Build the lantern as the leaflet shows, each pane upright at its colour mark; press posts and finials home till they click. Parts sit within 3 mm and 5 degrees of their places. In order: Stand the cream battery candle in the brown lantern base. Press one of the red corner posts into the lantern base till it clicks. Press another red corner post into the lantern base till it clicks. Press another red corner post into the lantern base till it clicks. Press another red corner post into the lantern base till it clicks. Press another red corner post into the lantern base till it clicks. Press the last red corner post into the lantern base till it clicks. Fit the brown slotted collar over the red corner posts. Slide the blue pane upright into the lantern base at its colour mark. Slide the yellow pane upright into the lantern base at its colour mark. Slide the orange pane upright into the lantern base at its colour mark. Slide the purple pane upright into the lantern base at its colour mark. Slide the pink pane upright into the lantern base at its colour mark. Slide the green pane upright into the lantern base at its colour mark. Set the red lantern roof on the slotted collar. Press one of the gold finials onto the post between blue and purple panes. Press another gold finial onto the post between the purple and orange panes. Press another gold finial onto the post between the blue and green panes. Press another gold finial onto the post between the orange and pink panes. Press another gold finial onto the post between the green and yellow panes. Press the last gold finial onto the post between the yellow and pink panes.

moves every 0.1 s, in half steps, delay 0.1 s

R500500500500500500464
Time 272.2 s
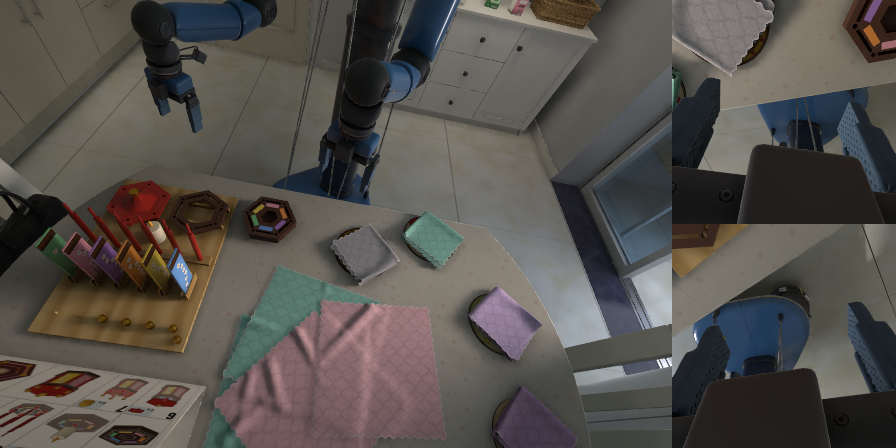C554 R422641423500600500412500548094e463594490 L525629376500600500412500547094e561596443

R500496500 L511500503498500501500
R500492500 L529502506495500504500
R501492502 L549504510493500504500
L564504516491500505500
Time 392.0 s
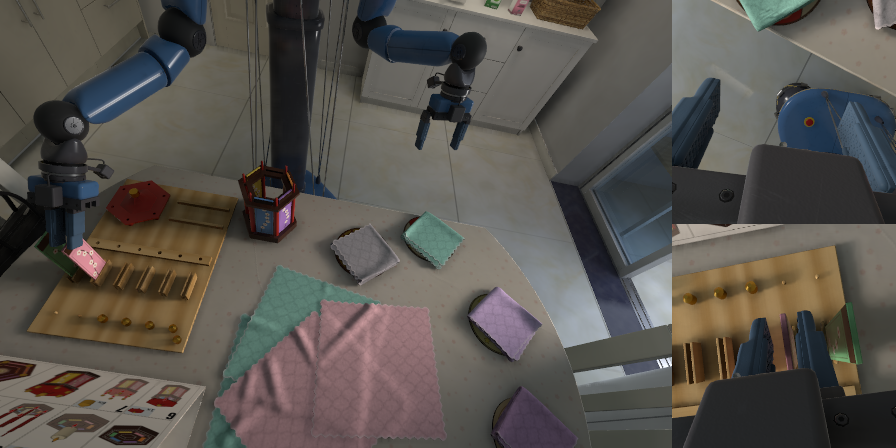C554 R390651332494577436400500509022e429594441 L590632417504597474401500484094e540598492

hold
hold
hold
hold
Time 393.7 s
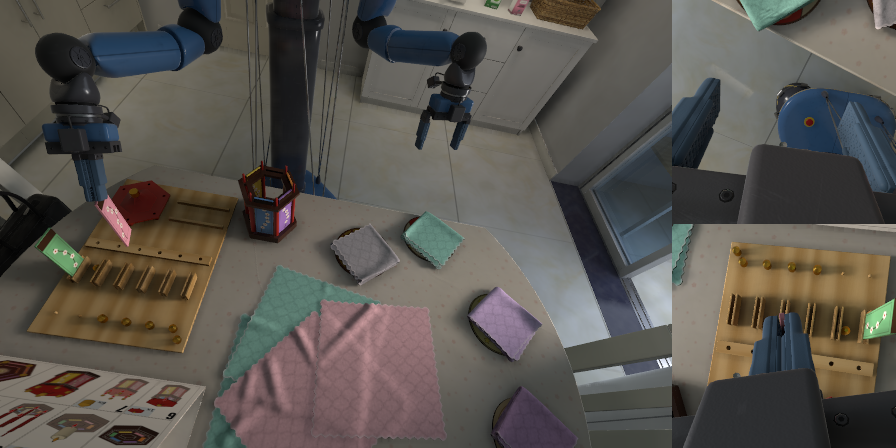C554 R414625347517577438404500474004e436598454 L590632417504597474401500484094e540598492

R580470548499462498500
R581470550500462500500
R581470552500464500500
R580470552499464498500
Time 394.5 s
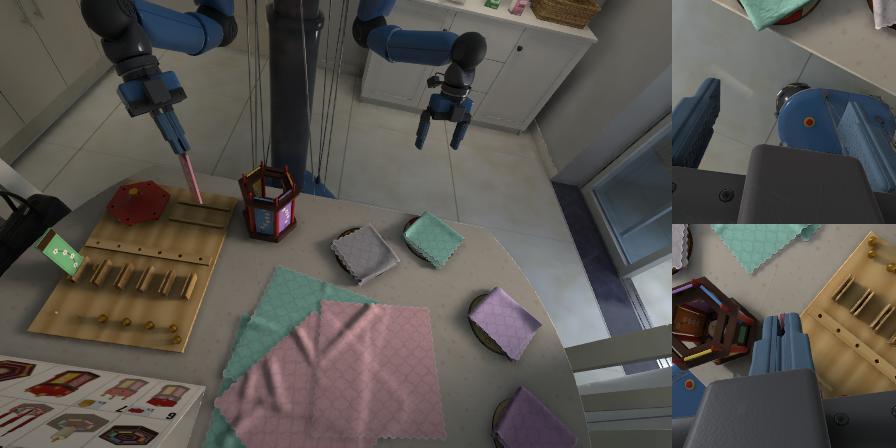C554 R449612370547577456432500427004e441599466 L590632417504597474401500484094e540598493

R577470551499462498500
R580470552500462500500
R580470554500464500500
R578468555501464497500
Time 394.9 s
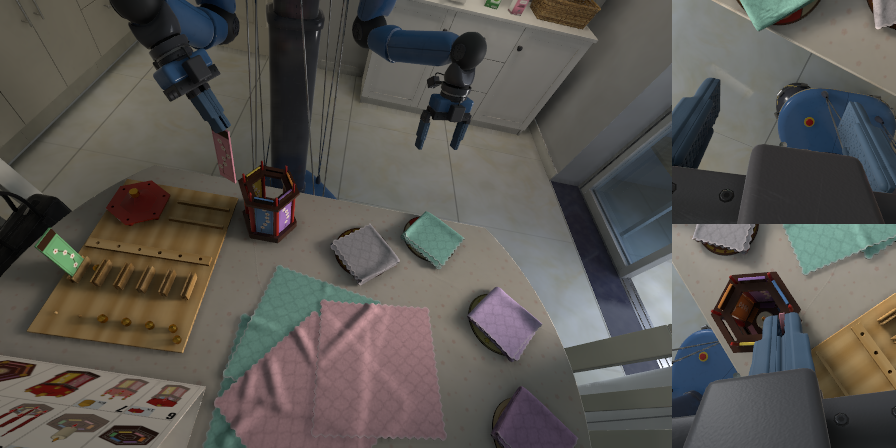C554 R466605382556577470454499411004e441599469 L590632417504597474401500484094e540598492

R576470554501462497500
R573476550499464498500
R567482546500468500500
R551498536502476499500
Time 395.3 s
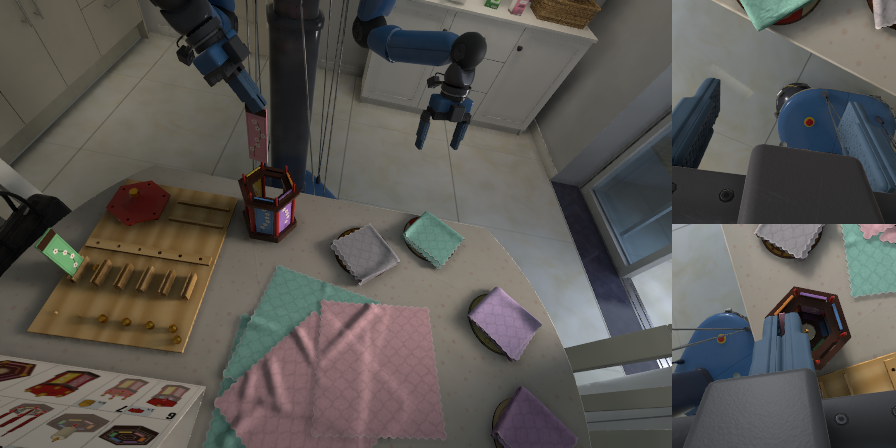C554 R480600393562577484476500403004e441599469 L590632417504597474401500484094e540598493

R535514525501484497500
R519528513499490498500
R508534506
R503524503
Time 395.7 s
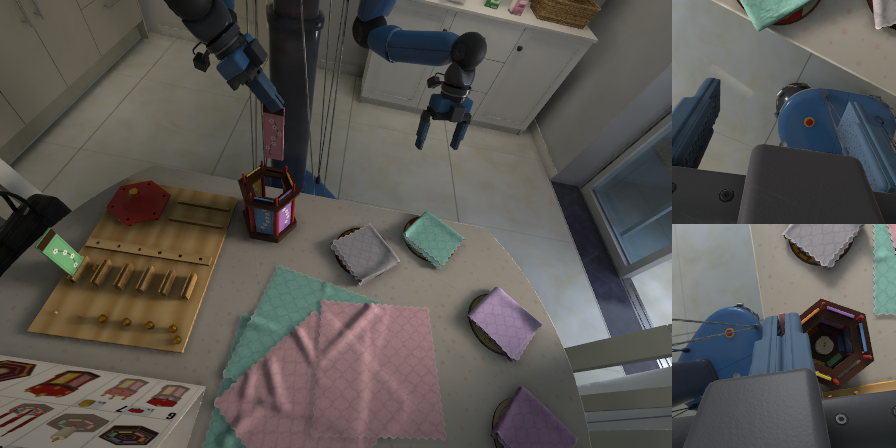C554 R486604397564577492487500401004e440599471 L590632417504597474401500484094e540598492

R500506500500500500500
hold
R500500500
R500504500
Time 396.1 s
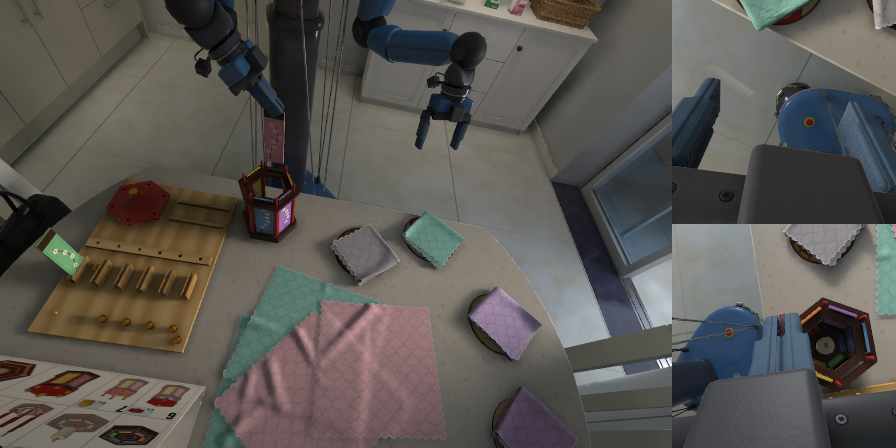C554 R486606397564577492488500401004e440598472 L590632417504597474401500484094e540598492

R500520500
R500536500
R500536500
R500530500
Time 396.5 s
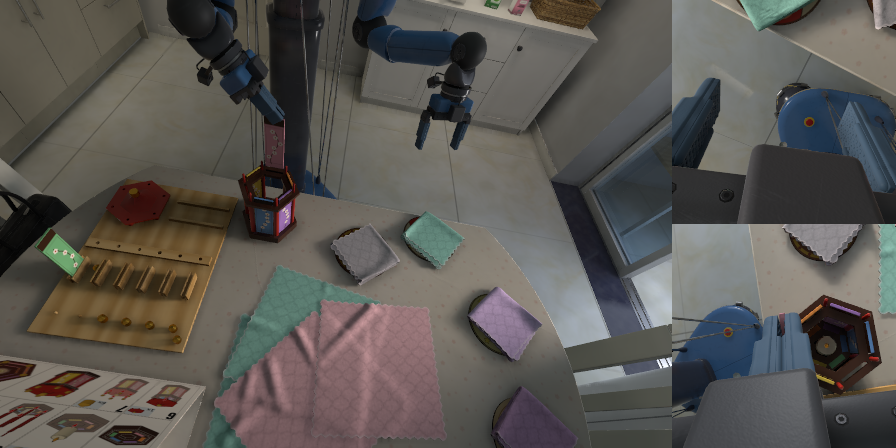C554 R486613397564577492488500401004e440598475 L590632417504597474401500484094e540598492

R500524500
R500520500
hold
R500502500
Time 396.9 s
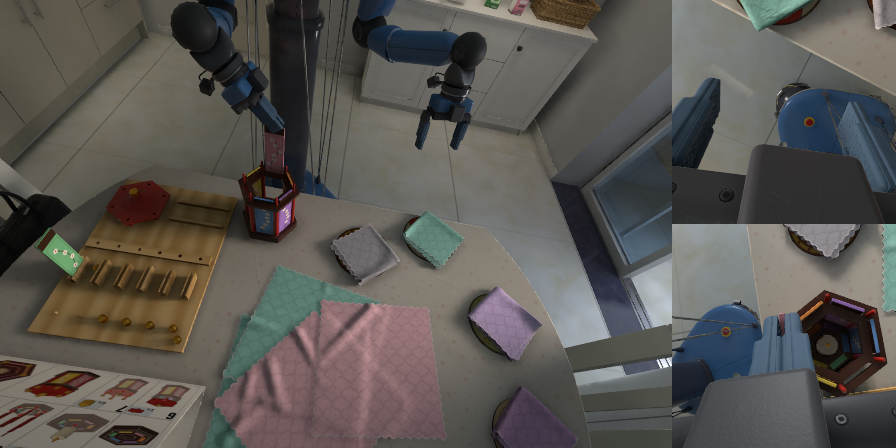C554 R486617397564577492488500401004e440598477 L590632417504597474401500484094e540598492

hold
hold
R500518500
R500540500
R498558501
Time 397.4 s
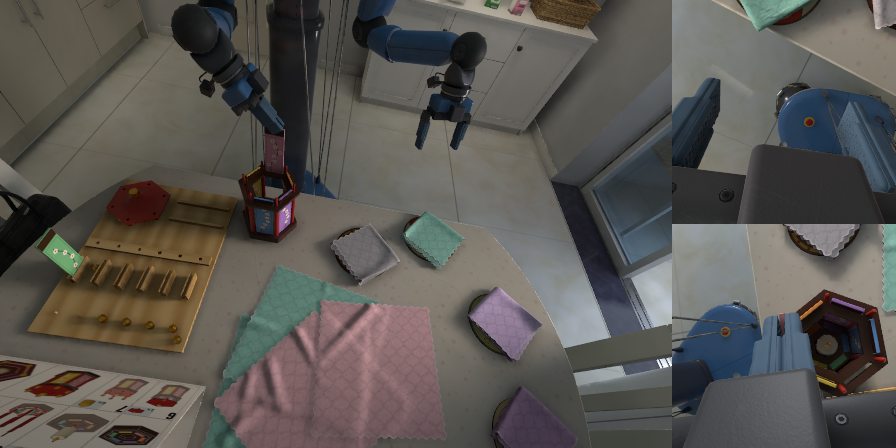C554 R487620397564577492488500401004e439598478 L590632417504597474401500484094e540598492

R498570501
R499576503
R501574502
R500566500498500501500
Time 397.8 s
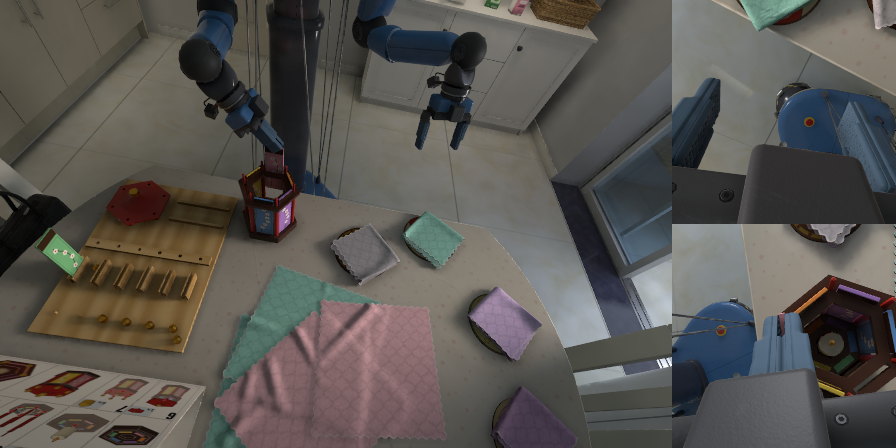C554 R486634397564576492488500401004e439597481 L590632417504597474401500484094e540598492

R500556500
R498540501
R500524500
R501518502
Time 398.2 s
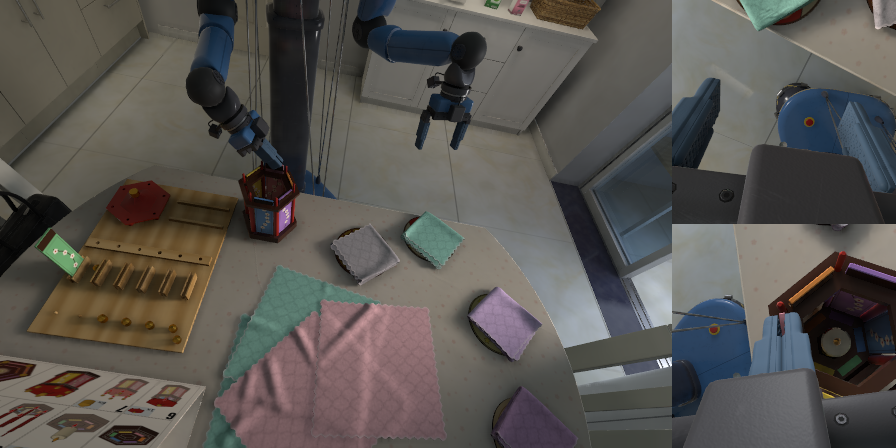C554 R486647397564576492488499401004e439597481 L590632417504597474401500484094e540598492

R500516500
R500510500
hold
hold
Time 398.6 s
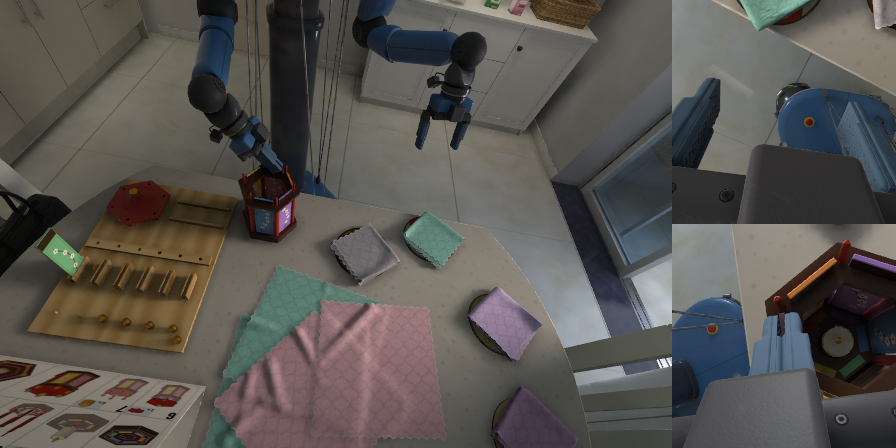C554 R486649397564576492488499401004e439597481 L590632417504597474401500484094e540598493

R500500500
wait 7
R500500500500500500512
hold
hold
hold
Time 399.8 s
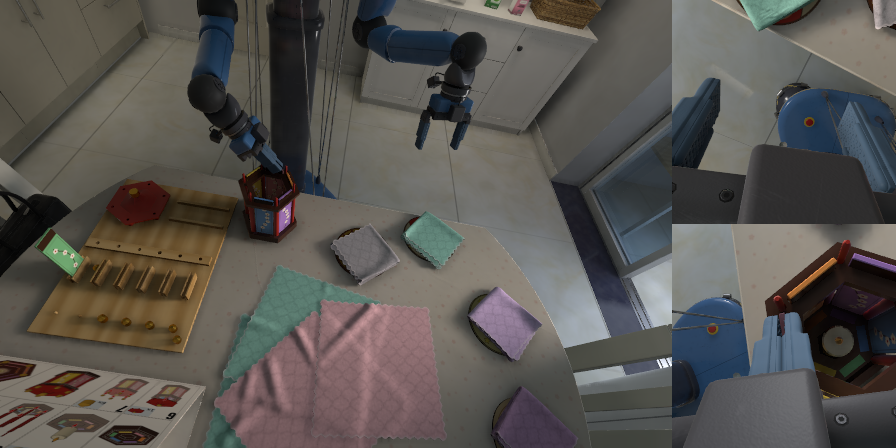C554 R486649397564576492488499401004e439597481 L590632417504597474401500484094e540598492

hold
hold
R498496501
R492482502
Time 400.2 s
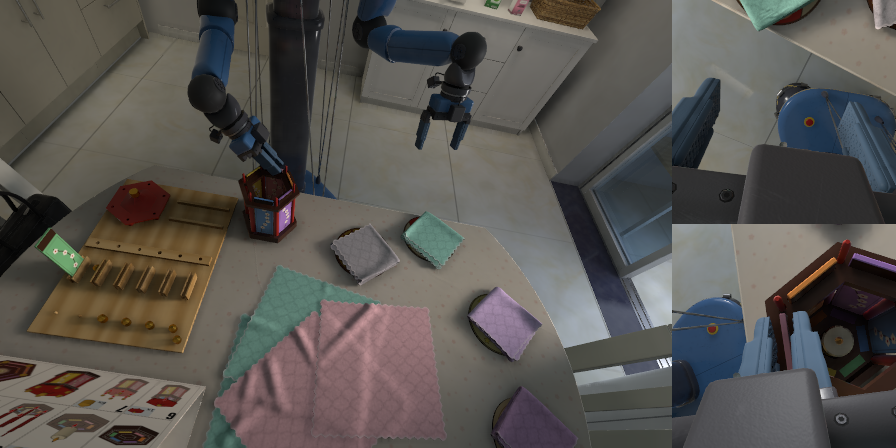C554 R486649397564576492488499401016e439597481 L590632417504597474401500484094e540598492

R486470502
R485466499500502500500
R483468493503506501506
R466474477503514501500
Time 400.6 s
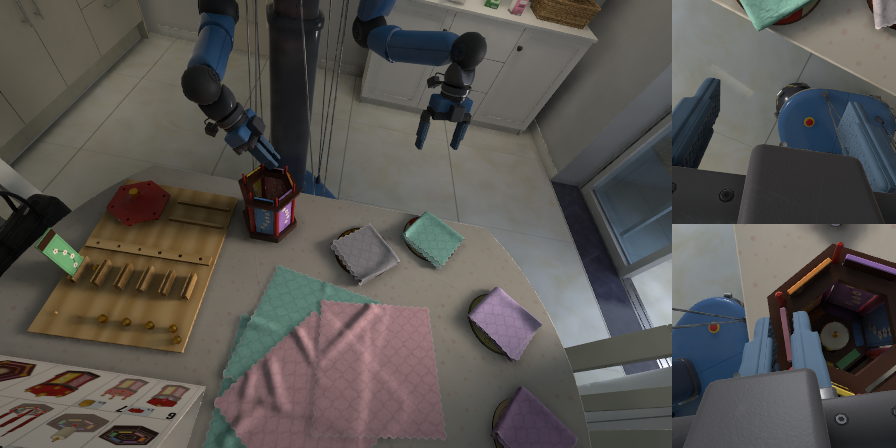C554 R484644397564576491487499401016e440597482 L590632417504597474401500484094e540598492

R442484464503524503500
R427494456506532505500
R420498452506534505500
R415500449506536505500
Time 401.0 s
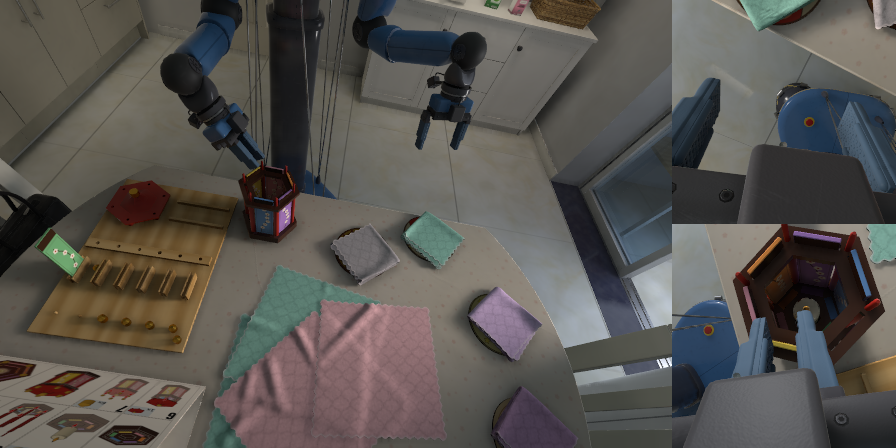C554 R470640389559578481467502406022e442598479 L590632417504597474401500484094e540598492

R415502449506536505500
R415502449504536505500
R413502450506536505500
R413502450506536505500
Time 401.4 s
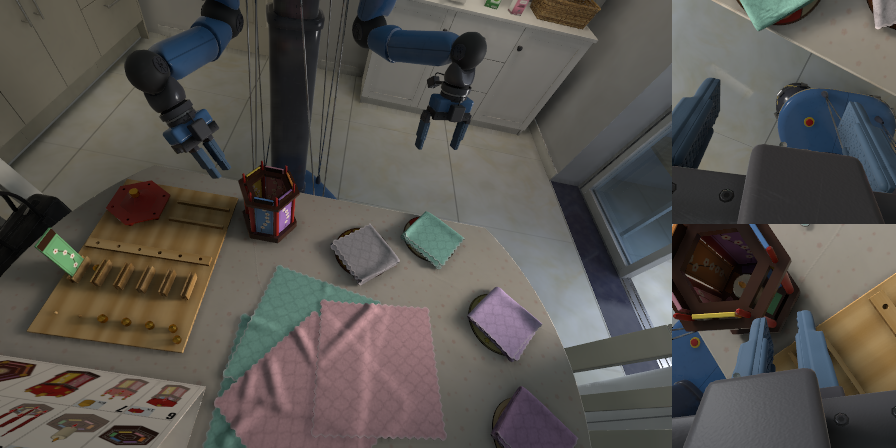C554 R451640378550581469443504418022e443599471 L590632417504597474401500484094e540598492

R415502451506536505500
R413502452506536506500
R413502452506536506500
R413500452504536505500
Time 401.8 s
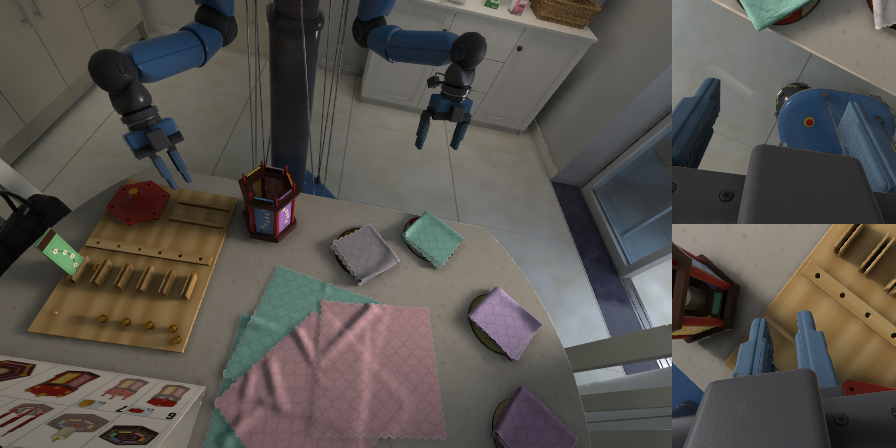C554 R432641367538584461423506437022e439599462 L590632417504597474401500484094e540598492

R414500454504536505500
R414502454506536505500
R414502454506536505500
R412500452506538506500
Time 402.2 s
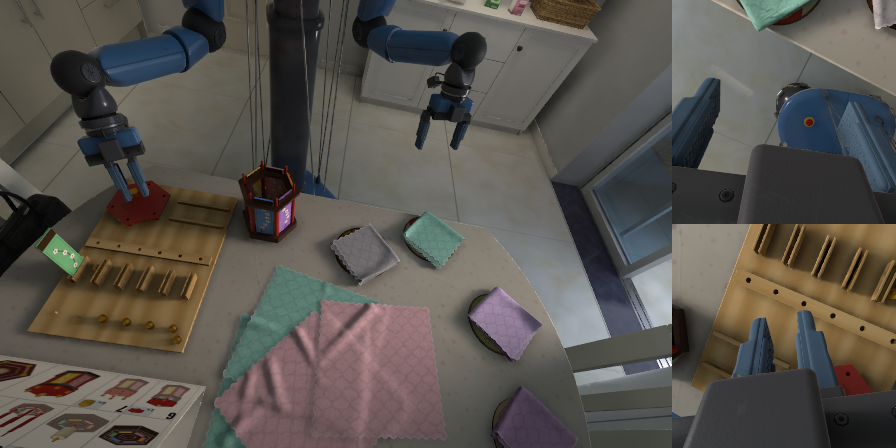C554 R413641356524587456408505461022e434597451 L590632417504597474401500484094e540598492

R412500454506536506500
R413500456504536505500
R415500456504536505500
R417502457506534505500
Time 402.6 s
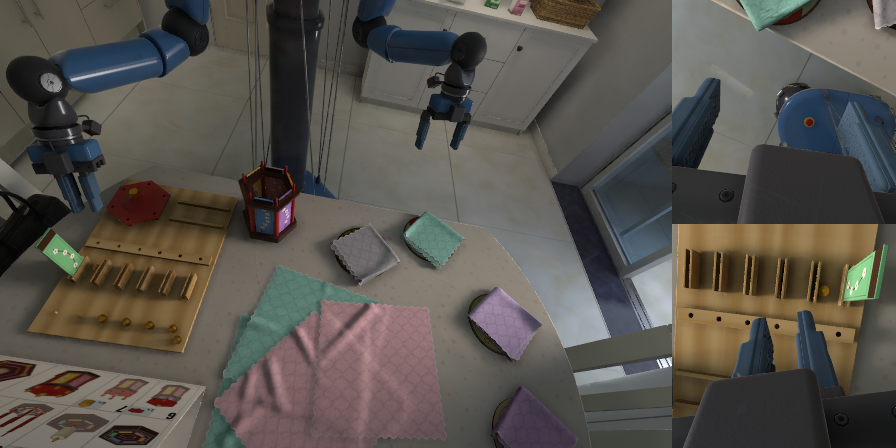C554 R393642345508589455401503488022e427594440 L590632417504597474401500484094e540598492

R425506463506532505500
R448514475503522503500
R470516484501512502500
R488508495501506502500
